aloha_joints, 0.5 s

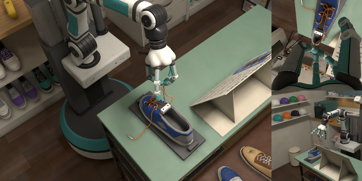R joints -9 6 81 -15 73 -41, 627 26 246, 39 -19 -90, 60 79 9, 0, tips 0 -6 135, 89 -29 145, 4 4 136, -7 5 134, -89 -29 145. Torso joints 455. Base. Camera 1087 -420 1114, -48 33 -81, 66 75 -8
[-0.153, 0.098, 1.408, -0.259, 1.272, -0.716, 0.00, 0.000, -0.006, 0.135, 0.089, -0.029, 0.145, 0.004, 0.004, 0.136, -0.007, 0.005, 0.134, -0.089, -0.029, 0.145, 0.455, 0.000, 0.000, 0.000]

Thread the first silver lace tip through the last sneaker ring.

[-0.176, 0.124, 1.385, -0.295, 1.305, -1.293, 0.00, 0.000, 0.005, 0.125, 0.089, -0.029, 0.145, -0.004, -0.005, 0.128, 0.001, -0.001, 0.127, -0.089, -0.029, 0.145, 0.455, 0.000, 0.000, 0.000]
